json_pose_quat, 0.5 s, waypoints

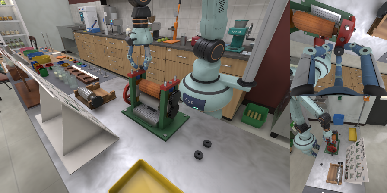R 341 -133 229, -1 1 -100, -23 -97 -1, 34, tips 0 -25 147, 21 12 146, -22 12 146. Base. Camera 751 278 424, -61 -59 -52, -69 72 -1
{"arm": {"position": [0.341, -0.133, 0.229], "rotation": [0.004, -0.993, 0.115, 0.007], "gripper": 0.034, "thumb": [0.000, -0.025, 0.147], "index": [0.021, 0.012, 0.146], "middle": [-0.022, 0.012, 0.146]}, "base": [0.000, 0.000, 0.000]}

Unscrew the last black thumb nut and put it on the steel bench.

{"arm": {"position": [0.341, -0.133, 0.228], "rotation": [0.001, -0.765, 0.644, 0.007], "gripper": 0.024, "thumb": [0.000, -0.020, 0.147], "index": [0.017, 0.010, 0.146], "middle": [-0.018, 0.010, 0.146]}}
